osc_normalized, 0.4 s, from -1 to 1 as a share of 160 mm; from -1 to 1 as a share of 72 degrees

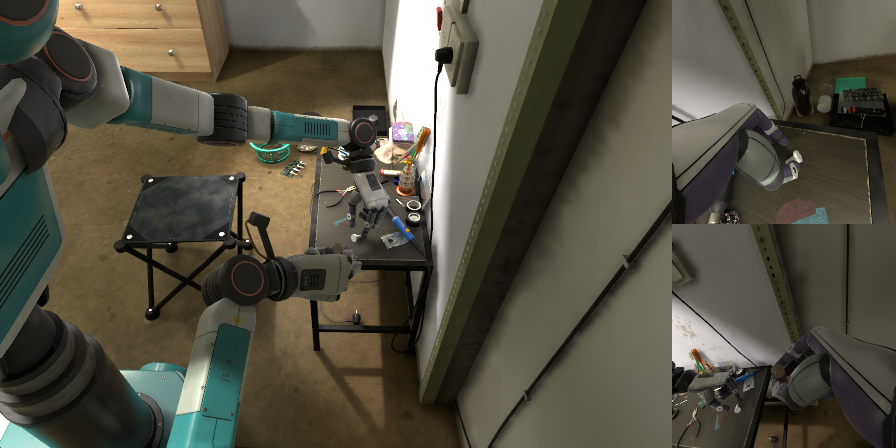R 474 176 641, 16 81 -57, 98 -20 -1, 14, tips 15 33 122, 23 63 123, 6 62 122, -8 29 69, -17 31 62. L 522 413 458, -26 -23 -94, -66 75 0, 11, tips 15 -26 122, 15 -68 123, 6 -36 87, -9 -31 78, -18 -32 71. Camera 485 -317 1223, -2 70 -72, 100 2 0

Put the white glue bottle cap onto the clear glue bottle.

[0.004, 0.000, 0.000, 0.000, 0.000, 0.000, 0.99, -0.010, 0.004, 0.001, 0.000, 0.000, 0.000, 0.000, 0.000, 0.000, -0.001, -0.001, -0.008, 0.000, 0.000, 0.000, 0.004, 0.000, -0.017, 0.000, 0.001, -0.007, 0.76, 0.000, 0.000, 0.000, 0.000, 0.000, 0.000, 0.000, 0.000, 0.000, 0.000, 0.000, 0.000, 0.000, 0.000, 0.000]
